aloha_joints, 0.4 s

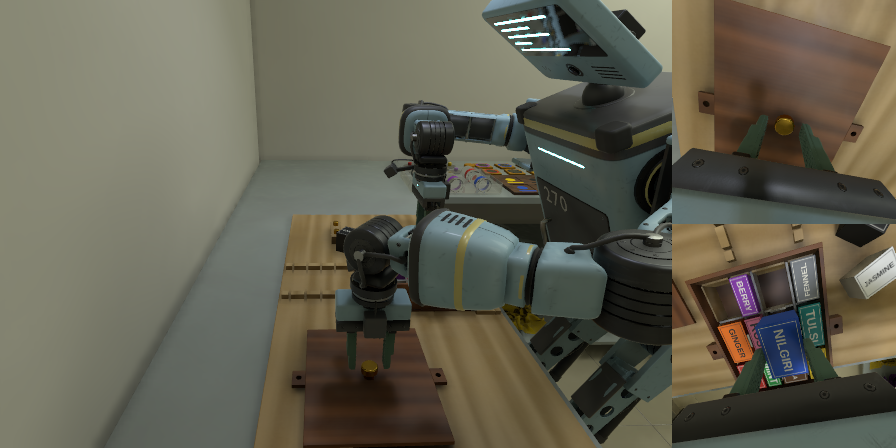R joints 117 20 -88 108 94 -92 -91, 419 -28 144, 0 0 -100, -1 -100 0, 53. L joints 108 43 -91 80 87 -85 -53, 579 292 54, -1 0 -100, -100 1 1, 45. Torso joints 435. Base. Camera 663 809 511, -5 -92 -39, -100 5 2
[1.876, 0.743, -1.580, 1.395, 1.515, -1.481, -0.923, 0.41, 2.042, 0.340, -1.539, 1.877, 1.637, -1.599, -1.592, 0.48, 0.435, 0.000, 0.000, 0.000]

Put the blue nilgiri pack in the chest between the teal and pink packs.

[1.876, 0.743, -1.580, 1.395, 1.515, -1.481, -0.922, 0.41, 2.012, 0.348, -1.558, 1.892, 1.594, -1.571, -1.585, 0.46, 0.435, 0.000, 0.000, 0.000]
